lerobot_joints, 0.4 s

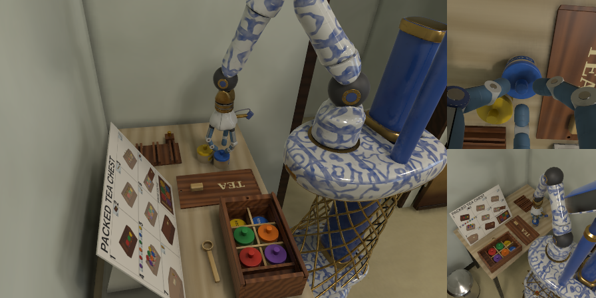R joints 31 31 -2 129 2 22 -88, 351 -193 81, -1 0 -100, 61 80 0, 29, tips 0 -23 146, 19 12 146, -19 12 147. Torso joints 570. Base. Camera 731 631 759, -34 -72 -60, -92 39 5
{"j1.pos": 31.4, "j2.pos": 30.6, "j3.pos": -2.1, "j4.pos": 128.5, "j5.pos": 2.4, "j6.pos": 21.5, "j7.pos": -88.3, "grip.pos": 21, "thumb_x.pos": 0.0, "thumb_y.pos": -22.9, "thumb_z.pos": 146.4, "index_x.pos": 19.3, "index_y.pos": 11.7, "index_z.pos": 146.1, "middle_x.pos": -19.3, "middle_y.pos": 11.5, "middle_z.pos": 146.8, "t1.pos": 570.1, "forward.pos": 0.0, "left.pos": 0.0, "turn_left.pos": 0.0}

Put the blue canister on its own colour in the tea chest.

{"j1.pos": 31.8, "j2.pos": 34.1, "j3.pos": -1.8, "j4.pos": 128.0, "j5.pos": 2.4, "j6.pos": 18.4, "j7.pos": -88.3, "grip.pos": 11, "thumb_x.pos": 0.0, "thumb_y.pos": -14.3, "thumb_z.pos": 146.4, "index_x.pos": 14.4, "index_y.pos": 8.4, "index_z.pos": 146.2, "middle_x.pos": -13.6, "middle_y.pos": 7.6, "middle_z.pos": 146.4, "t1.pos": 570.2, "forward.pos": 0.0, "left.pos": 0.0, "turn_left.pos": 0.0}
